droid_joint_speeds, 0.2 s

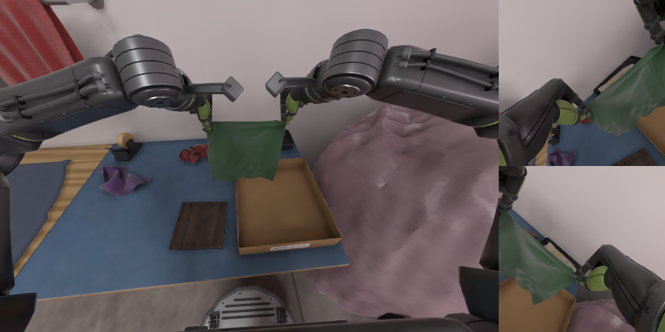R joints 111 46 -86 119 65 -78 65, 498 -120 1111, 26 2 -97, 95 20 26, 0, tips 12 41 125, 17 50 125, 6 45 63, -10 43 56, -22 42 51. L joints 102 36 -75 119 59 -92 71, 488 85 1107, 25 1 -97, -96 12 -25, 0, tips 18 -39 125, 17 -51 126, 6 -45 63, -10 -43 56, -22 -42 51. Torso joints 374. Base. Head -3 46. Camera 103 -4 1343, 69 -3 -72, -5 -100 0

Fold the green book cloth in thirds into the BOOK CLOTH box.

[0.00, 0.00, 0.00, 0.00, 0.00, 0.00, 0.00, 1.00, 0.000, 0.000, 0.000, 0.000, 0.000, 0.000, 0.000, 0.000, 0.000, 0.000, 0.000, 0.000, 0.000, 0.000, 0.000, 0.00, 0.00, 0.00, 0.00, 0.00, 0.00, 0.00, 1.00, 0.000, 0.000, 0.000, 0.000, 0.000, 0.000, 0.000, 0.000, 0.000, 0.000, 0.000, 0.000, 0.000, 0.000, 0.000, 0.000, 0.000, 0.000, 0.00, 0.00, 0.00]
